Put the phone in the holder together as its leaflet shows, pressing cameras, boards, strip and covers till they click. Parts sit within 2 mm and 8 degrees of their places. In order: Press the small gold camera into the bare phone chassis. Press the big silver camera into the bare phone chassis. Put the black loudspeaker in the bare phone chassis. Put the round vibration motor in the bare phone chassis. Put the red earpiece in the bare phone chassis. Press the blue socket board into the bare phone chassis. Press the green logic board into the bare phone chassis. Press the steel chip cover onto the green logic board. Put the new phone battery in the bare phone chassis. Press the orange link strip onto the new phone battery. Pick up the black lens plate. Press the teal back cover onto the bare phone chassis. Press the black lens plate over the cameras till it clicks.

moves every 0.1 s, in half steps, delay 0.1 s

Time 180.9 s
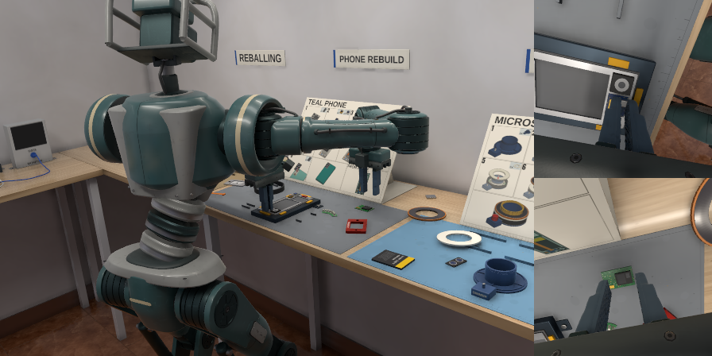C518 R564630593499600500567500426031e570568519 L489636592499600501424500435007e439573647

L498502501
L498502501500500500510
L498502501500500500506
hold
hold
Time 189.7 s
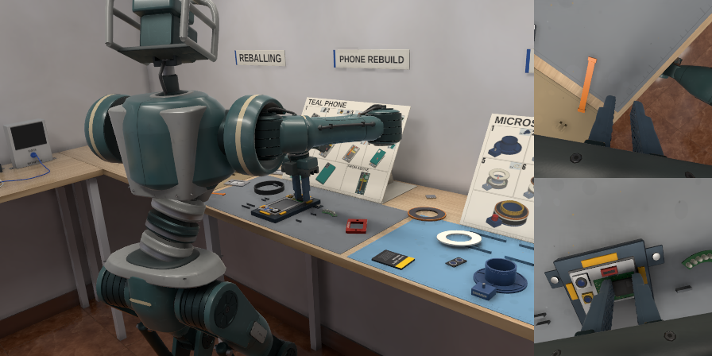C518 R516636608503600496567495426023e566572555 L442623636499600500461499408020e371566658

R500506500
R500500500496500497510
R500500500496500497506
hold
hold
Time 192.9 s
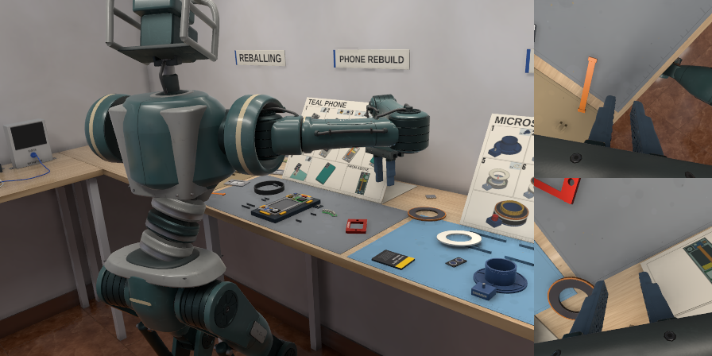C518 R576623592501600498465502594039e570567518 L442623636499600500461499408020e371566658

R551500495502590499500
R554498500502590499500
R554500505502592499500
R555500513502592499500
R555500522502590499500
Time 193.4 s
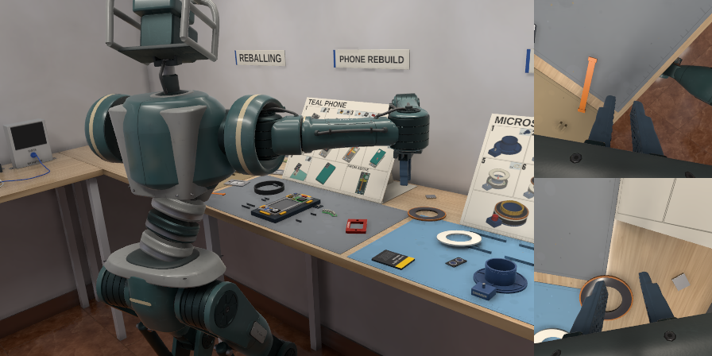C518 R590623591499600499549501587039e570567519 L442623636499600500461499408020e371566658

R555500531500590500500
R556502537500590500500
R556506542502584499500e499496565
R552512542502572499500
R537522531500552500500
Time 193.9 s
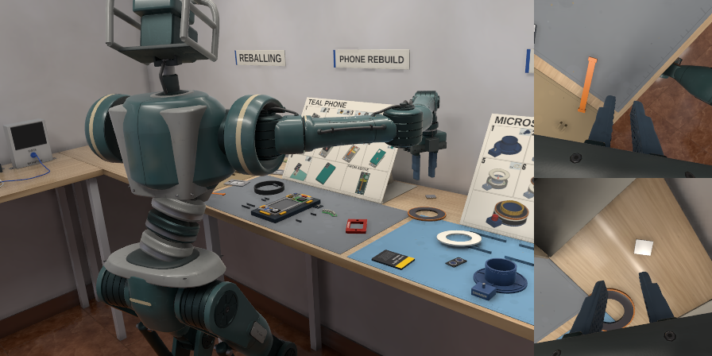C518 R605624600499600500598501521039e571567534 L442623636499600500461499408020e371566658

R523532520500534500500
R513528509
R504520503500504500500
hold
hold
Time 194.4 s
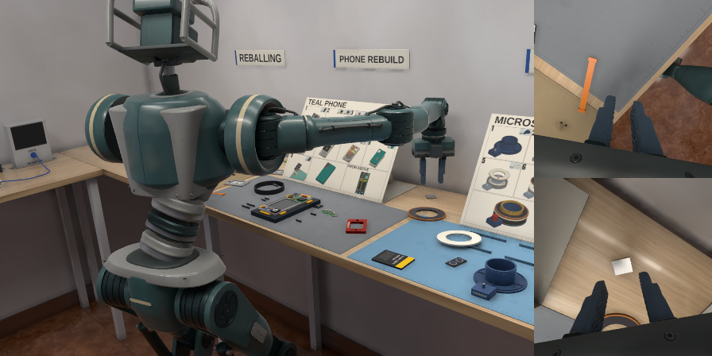C518 R612630605499600500600501492039e569569544 L442623636499600500461499408020e371566658

R500500500
hold
R500504500
R500520500
R500538500
R500548500501498497500
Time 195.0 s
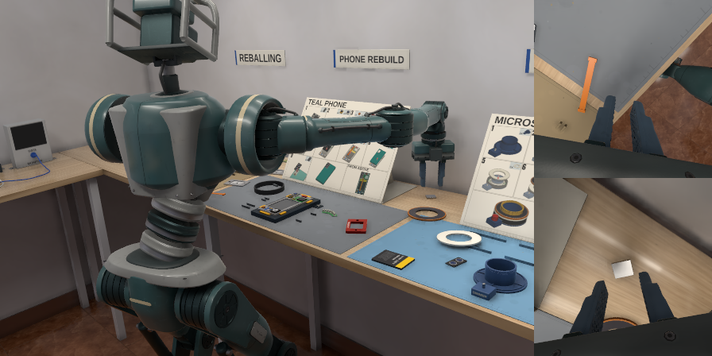C518 R612632605499600500600501492039e569570544 L442623636499600500461499408020e371566658

R501548502
R502534499500500500500
R500518500
R500506500
hold
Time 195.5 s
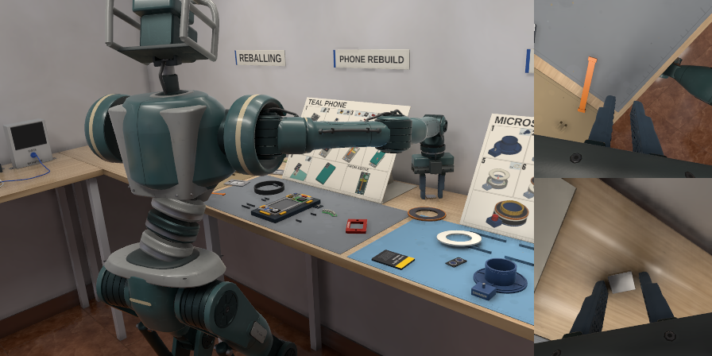C518 R612642605500600500600500493039e568574545 L442623636499600500461499408020e371566658

hold
R500500500
R498496501
hold
hold
R500498500500500500461
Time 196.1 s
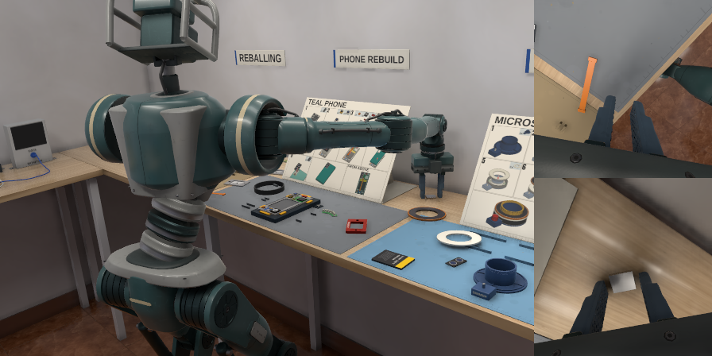C518 R611641605499600500600501493039e569574545 L442623636499600500461499408020e371566658

hold
hold
hold
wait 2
R500482500
R496460497500498500500
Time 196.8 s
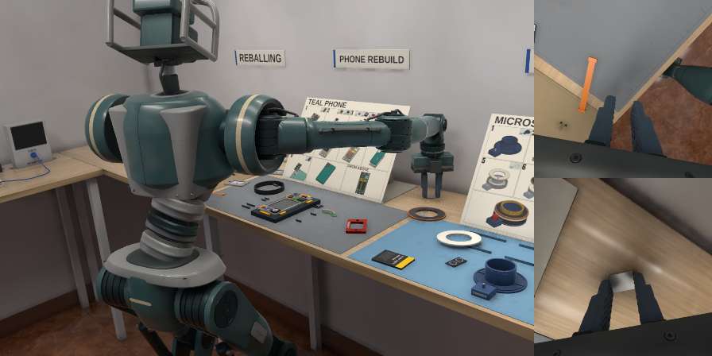C518 R611641605499600500600501493026e569574545 L442623636499600500461499408020e371566658

R486434494500484500500
R469424486500466500500
R438438475500450500500
R412462465500438500500
R396482460498424501500
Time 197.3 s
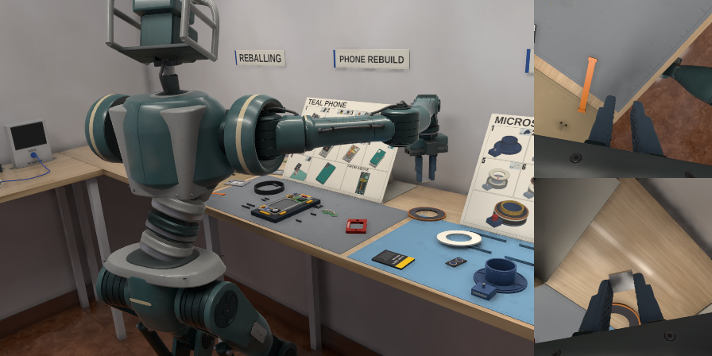C518 R604625602500600501599500516026e571568534 L442623636499600500461499408020e371566658

R388494459498414501500
R384500468499412503500
R383502484499410503500
R391504518498408501500e503496514
R400504551498408501500e505496555
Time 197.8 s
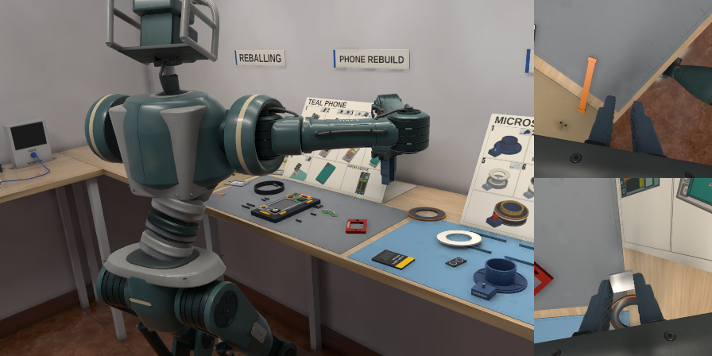C518 R574623593500600500558500581026e570567518 L442623636499600500461499408020e371566658

R408502581498410501500e503500592
R417500594500414500500e496502609
R427500592501426502500
R433500582501440502500
R446500567502458499500
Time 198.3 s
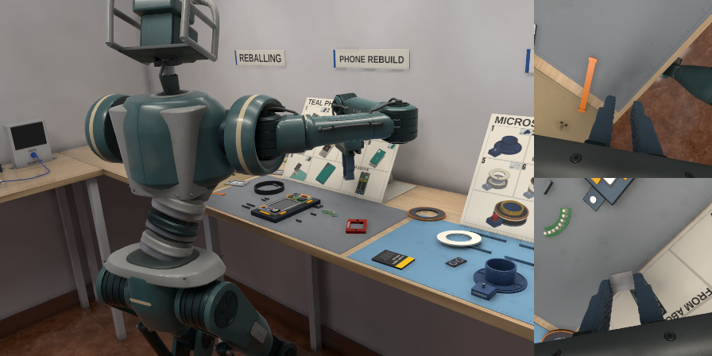C518 R550623614499600499481501598026e570567541 L442623636499600500461499408020e371566658

R459500553502472499500
R473500536501482502500
R485502519501490502500
R495500507
hold
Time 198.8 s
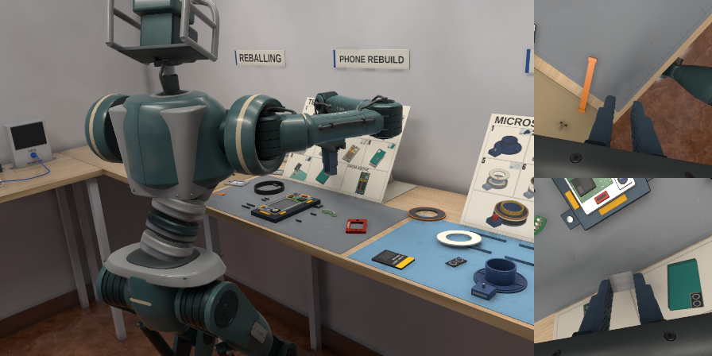C518 R540623626499600500456500590026e566567555 L442623636499600500461499408020e371566658

R500500500
hold
hold
B498503493
B494510479
B490518463
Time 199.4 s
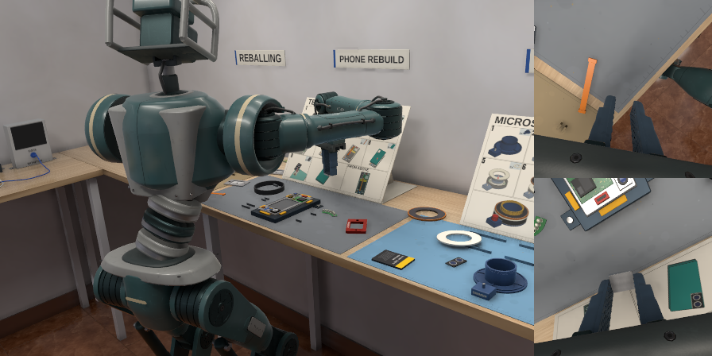C518 R540623626499600500456500590026e565567555 L442623636499600500461499408020e371566659

B487525450
B486530441
B485532437
B485530439
B487526447
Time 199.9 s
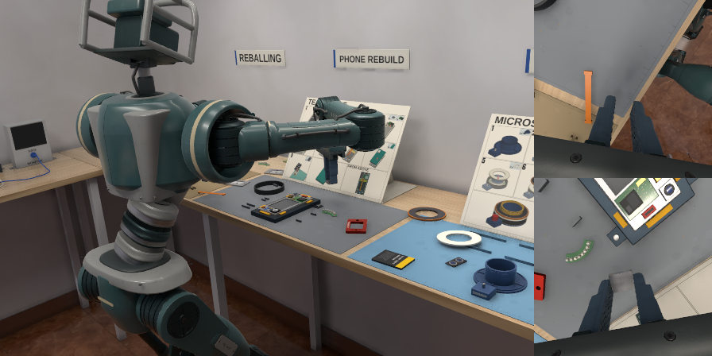C518 R537623604499600500477500597026e550567531 L444623635499600500442499419020e379566671

B490520459
B493513474
B497505490
hold
hold
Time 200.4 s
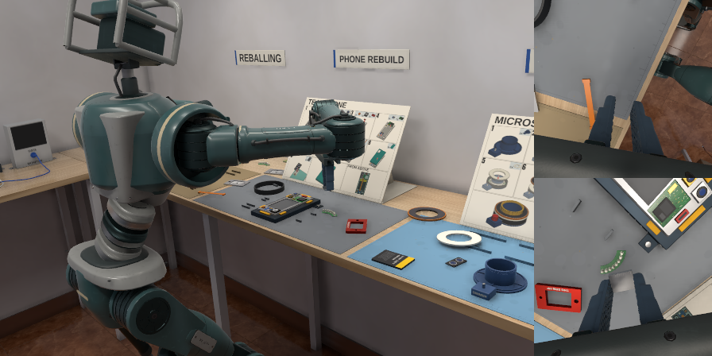C518 R534623593499600500488500599026e536567517 L445623634499600500433499425020e385566678

hold
hold
hold
R498500501500498500500
R487500511500492500500
R471500523500482500500
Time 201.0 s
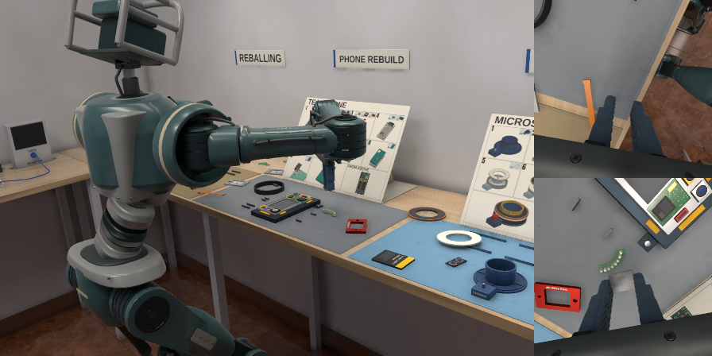C518 R534623593499600500487500599026e536567518 L445623634499600500434499425020e385566678

R454500538500462500500
R443502548500446500500
R439510552500440500500
R443522548500442500500
R462534532500460500500
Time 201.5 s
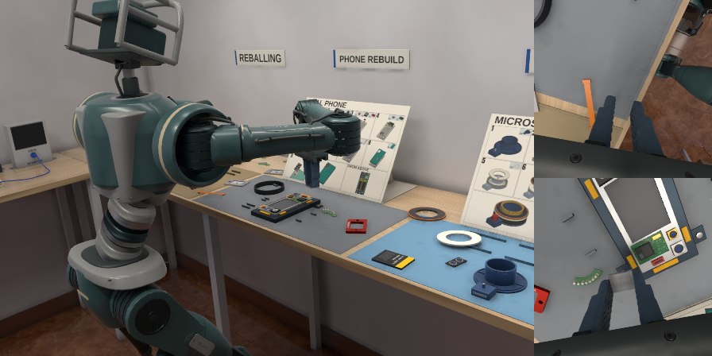C518 R522624604499600500451500587026e535568529 L445623634499600500434499425020e385566678

R483542515500478500500
R495534504
R500520500
hold
R500502500
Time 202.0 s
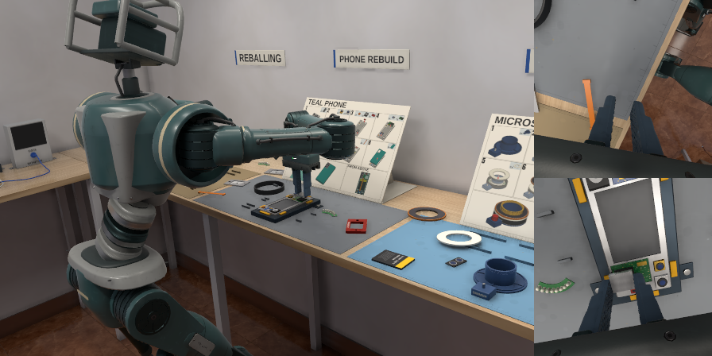C518 R516632608499600499434500575026e533572535 L445623634499600500434499425020e385566678

hold
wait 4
R497506504502498499500
R496512506504498498500
R497512504
R501508502
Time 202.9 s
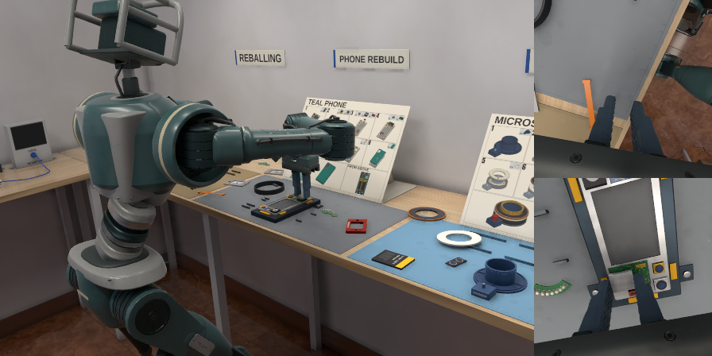C518 R516634609500600501433499575026e533573535 L445623634499600500434499425020e385566678

R500508500
R500506500
R500504500
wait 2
R499510498
R498516496498500501500
R500524496
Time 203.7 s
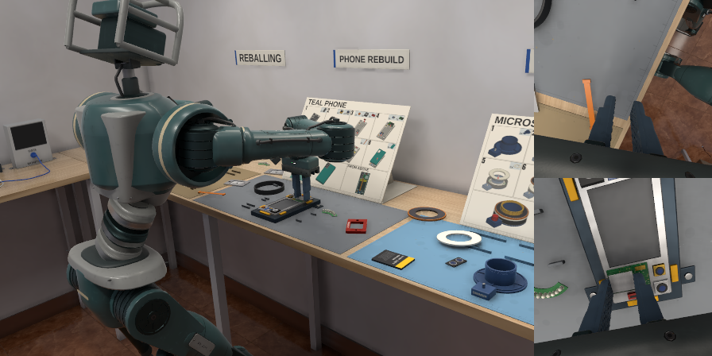C518 R516635609500600501433499575026e533574535 L445623634499600500434499425020e385566678

R499530494496500502500
R499530494
hold
hold
R498514496498500501500
R499502498500500500500
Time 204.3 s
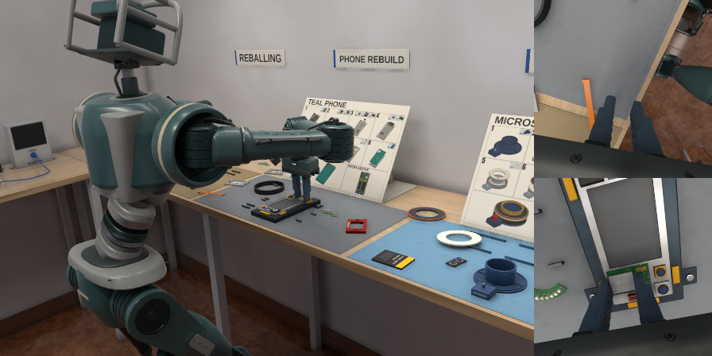C518 R516636609500600501433499575026e533574535 L445623634499600500434499425020e385566678

R500500500
R500500500500500500510
R500500500500500500504
hold
hold
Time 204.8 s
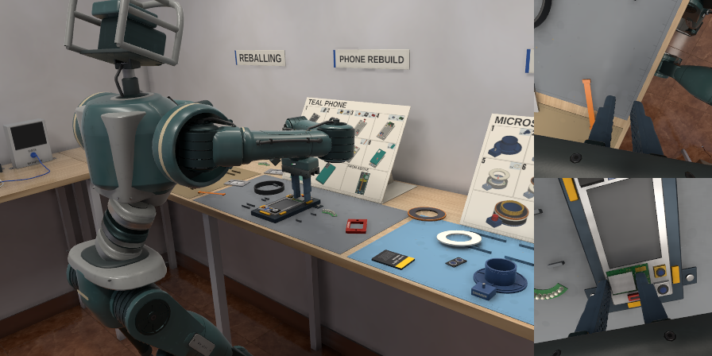C518 R516636609500600501433500575033e533574535 L445623634499600500434499425020e385566678

hold
hold
R500482500
R502462495500502500500
R510444475500510500500
R522442449500522500540
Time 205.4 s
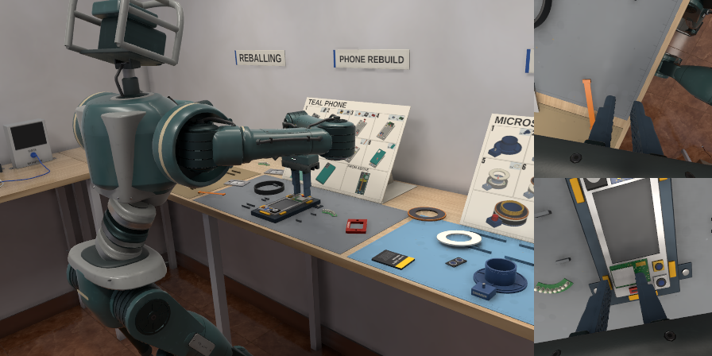C518 R516632608500600501434499575030e533572535 L445623634499600500434499425020e385566678

R536460420500534500500
R545482397501542502500e512482392
R549494387501548502500e503490378
R551498386498554501500e493496381
R549500387498560501500
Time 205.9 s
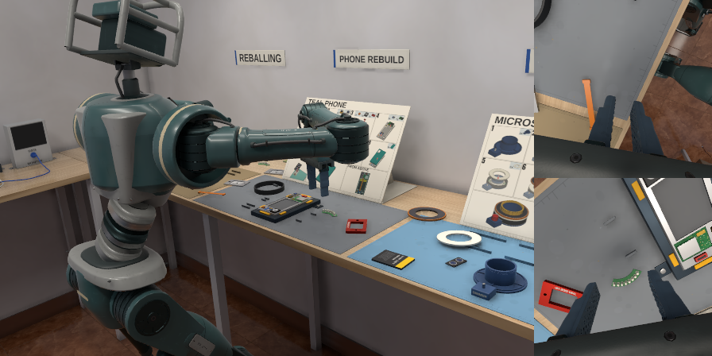C518 R527623583500600502467499594063e536567510 L445623634499600500434499425020e385566678

R549502387499562503500
R551502386499562503500
R551502386498562501500
R550500389498560501500
R550500389498558501500
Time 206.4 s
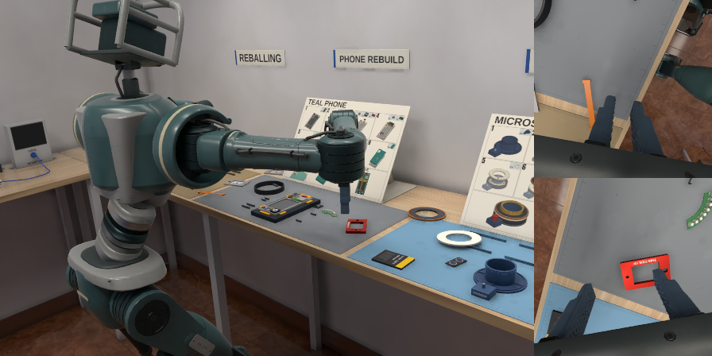C518 R541623551499600501525499597070e528567480 L445623634499600500434499425020e385566678

R551502386500554500500
R549502387500548500500
R545504397498540501500
R540510414498532501500
R528522439500520500500
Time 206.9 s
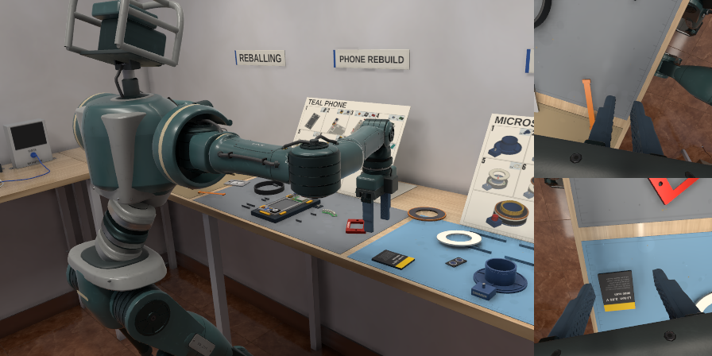C518 R555624522499600501566500575070e514566460 L445623634499600500434499425020e385566678

R515530463500510500500
R507528483
R503518496499502498500
R500508500
hold
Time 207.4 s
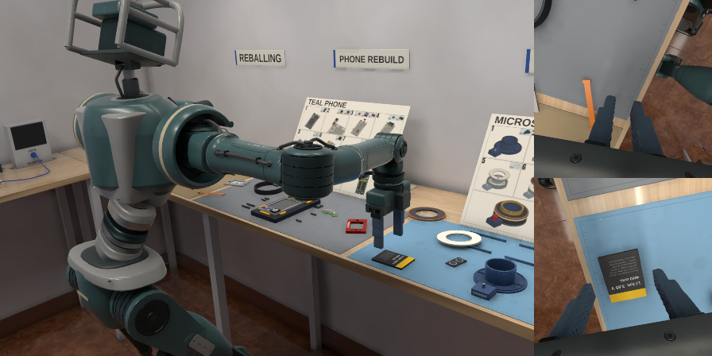C518 R558630515499600501571500570070e510566457 L445623634499600500434499425020e385566678

hold
R505520493
R510538488
R510548488
R505550491
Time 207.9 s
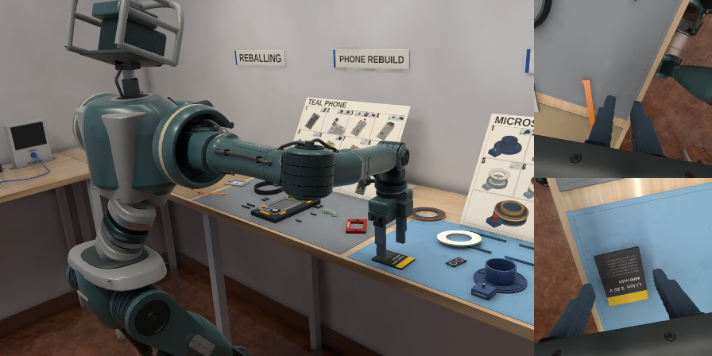C518 R559635513499600501571500570070e510566457 L445623634499600500434499425020e385566678

R503536496
R502518499
R502508499500500500500
hold
hold
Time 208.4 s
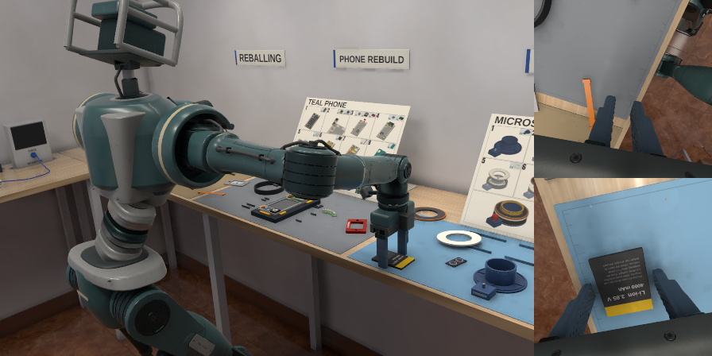C518 R559641512499600500572500570070e512566458 L445623634499600500434499425020e385566678

R502502499
R502496499
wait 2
R498498501500500500460
R500498500500500500460
R500500500500500500460
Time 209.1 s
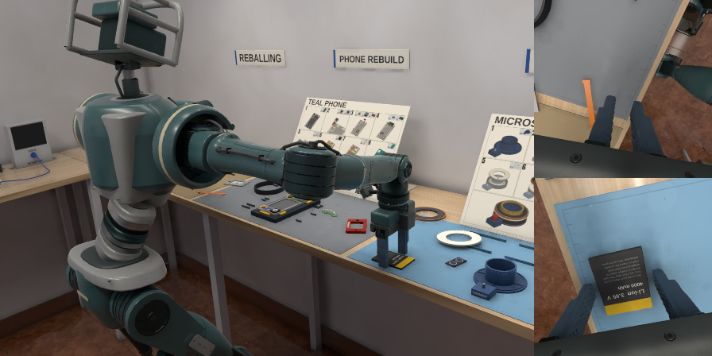C518 R560641512499600501571500570070e511566458 L445623634499600500434499425020e385566678

R500500500500500500460
R500500500500500500490
R500500500500500500490
R500500500500500500490
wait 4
R500480500 L494500519500494500500
R497456504500498500500 L489502541500486500500
R486432518500490500500 L483504569500472500500
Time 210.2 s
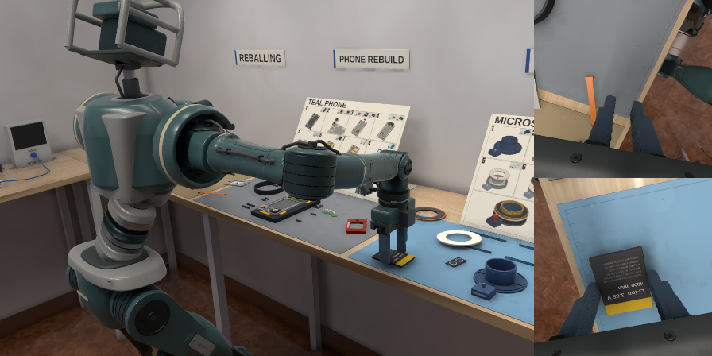C518 R560638512499600501571500570057e511566457 L445623637499600500436499423020e383566678

R476424536500478500500 L479510584500462500500
R456442569500466500500 L481522570500470500500
R437468598498458501500 L488532544500482500500
R430488612498452501500e549504550 L494528521
R429498615500446500500e552500561 L499518507e498500501
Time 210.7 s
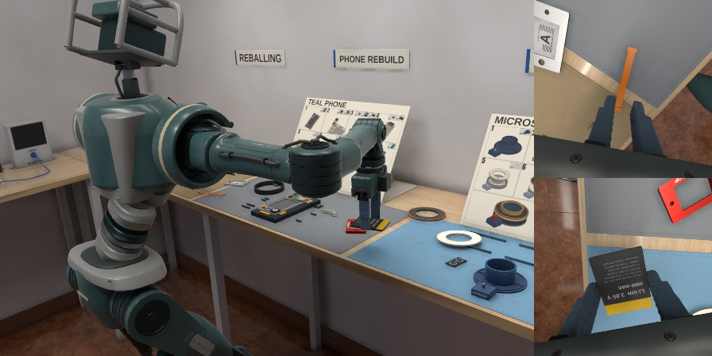C518 R548623530499600500548501587057e514566461 L441628653499600499456499410020e370568677

R427500614502440499500e556502573
R427500614501438502500e556504582
R427500614501438502500e554504601
R427500614500438500500e549502609 L500500500
R426500612500440500500
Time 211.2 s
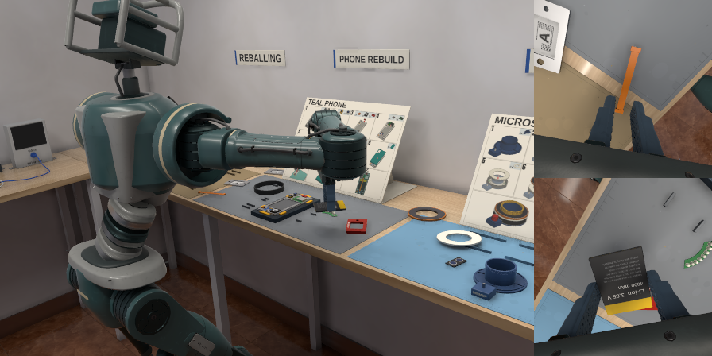C518 R528623561499600500493500600057e529567483 L441630653499600499456499410020e370568677

R429498613500442500500
R427498614503446501500
R428502611503450501500
R434508601501460502500
R445518587500470500500
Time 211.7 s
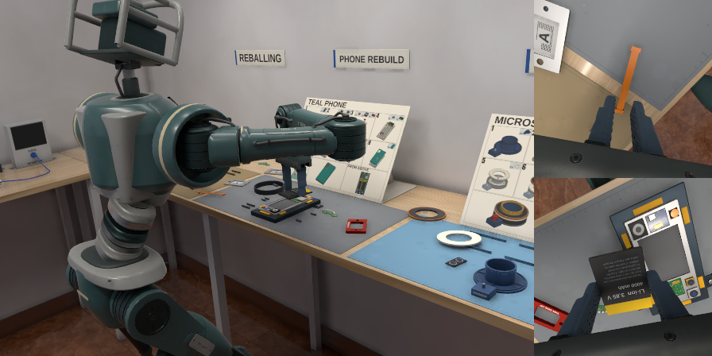C518 R508623591499600499444500583057e536568518 L441630653499600500456499410020e370569677

R464536558502480499500
R483546528503488501500
R495536509e497510508
R500522500500498500500e500502500
hold
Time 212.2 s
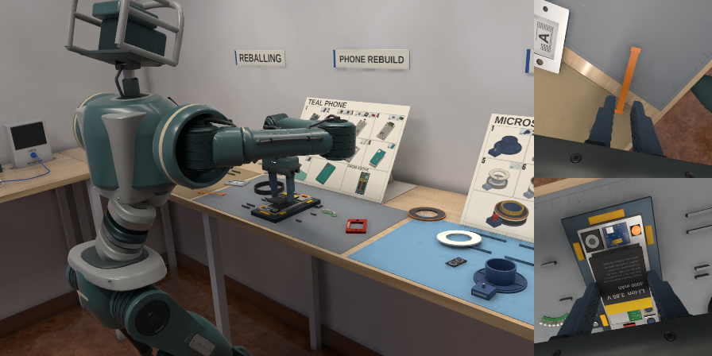C518 R501632602499600500433500575057e534572534 L441630653499600499456499410020e370569677

R500504500
hold
hold
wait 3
R502504499
R502510499498500501500
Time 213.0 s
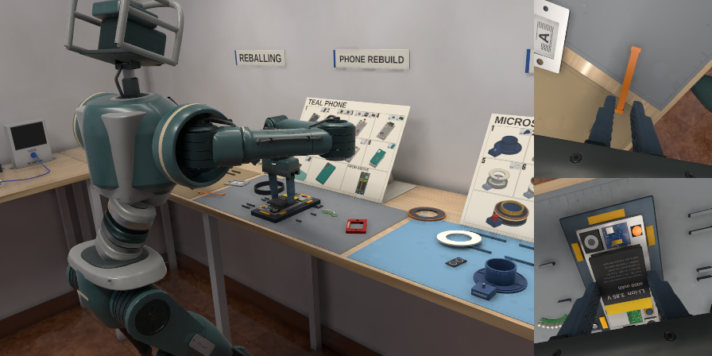C518 R501633602499600499433500574057e534573534 L440630653499600499456499410020e370569677

R500512500
R500510500
R500508500
R499506498
hold
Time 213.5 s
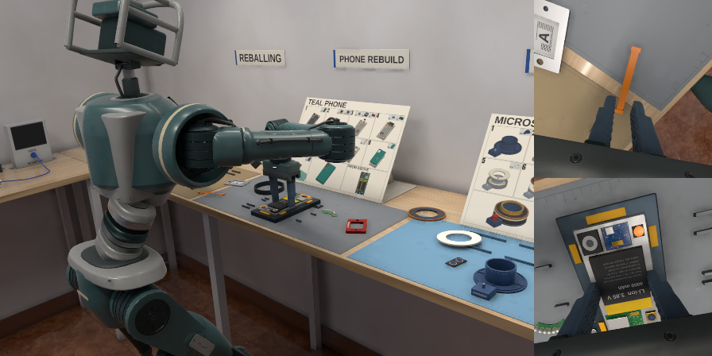C518 R501636602499600499433500574057e533574535 L440630653499600499456499410020e370569677

hold
R500502500
hold
hold
R500500500
R500500500500500500510
R500498500500500500506
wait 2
R500500500
hold
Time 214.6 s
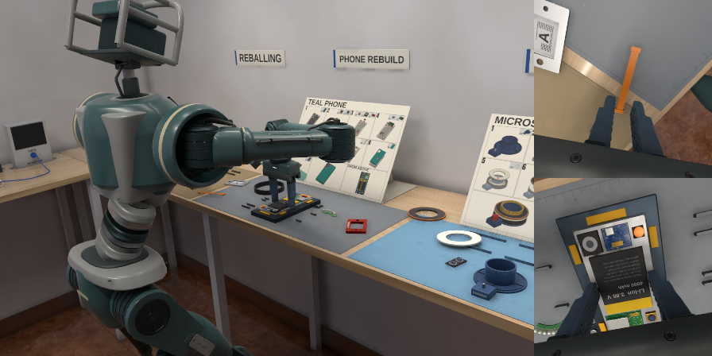C518 R501636602499600499433500574059e533574534 L440630653499600499456499410020e370569677

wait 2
R500484500 L508518494
R503466496 L515536490
R511452486500498500500 L515546490500502500500
R519444471500496500471 L510548493
R535454445500494500500 L505534496e513504500
